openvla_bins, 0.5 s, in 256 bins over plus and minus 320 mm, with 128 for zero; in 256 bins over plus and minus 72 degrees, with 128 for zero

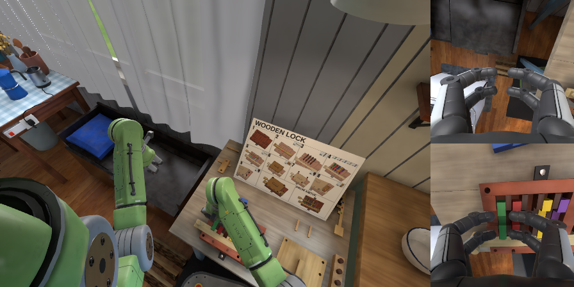R 13 295 784, -1 62 79, 86 41 -30, 21, tips 18 -18 131, 18 18 131, -18 18 131, -18 -18 131. L -267 91 792, -3 49 87, 93 33 -15, 15, tips 18 15 131, 18 -16 130, -18 -16 131, -18 16 131. Base. Camera 1657, 0 -63 -78

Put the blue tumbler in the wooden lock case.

142 113 134 127 165 173 43 128 128 128 128 128 128 128 128 128 128 128 128 128 128 128 128 128 128 30 128 128 128 128 128 128 128 128 128 128 128 128 128 128 128
